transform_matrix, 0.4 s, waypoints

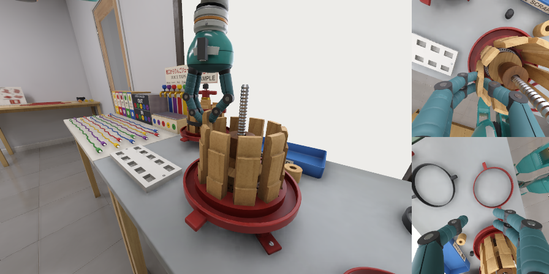R 386 -144 214, 0 0 -100, -82 57 0, 44, tips 0 -31 145, 12 30 146, -12 30 147. L 457 173 197, 1 3 -100, 9 -100 -3, 4, tips 0 10 145, 12 -11 147, -12 -12 146. Base. Head 27 20. Camera 191 42 254, 84 43 -34, 45 -89 0
right matrix: -0.566 -0.824 0.001 0.386 -0.824 0.566 -0.003 -0.144 0.001 -0.003 -1.000 0.214; gripper: 0.044; thumb: 0.000 -0.031 0.145; index: 0.012 0.030 0.146; middle: -0.012 0.030 0.147
left matrix: 0.996 0.087 0.005 0.457 0.087 -0.996 0.033 0.173 0.008 -0.032 -0.999 0.197; gripper: 0.004; thumb: 0.000 0.010 0.145; index: 0.012 -0.011 0.147; middle: -0.012 -0.012 0.146
base: 0.000 0.000 0.000
head: 0.470 0.346

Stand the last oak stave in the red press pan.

right matrix: -0.566 -0.824 0.001 0.387 -0.824 0.566 -0.003 -0.144 0.002 -0.003 -1.000 0.214; gripper: 0.045; thumb: 0.000 -0.032 0.145; index: 0.012 0.031 0.146; middle: -0.012 0.031 0.147
left matrix: 0.996 0.094 0.009 0.457 0.093 -0.995 0.032 0.173 0.012 -0.031 -0.999 0.187; gripper: 0.000; thumb: 0.000 -0.020 0.125; index: 0.012 0.015 0.132; middle: -0.012 0.013 0.134
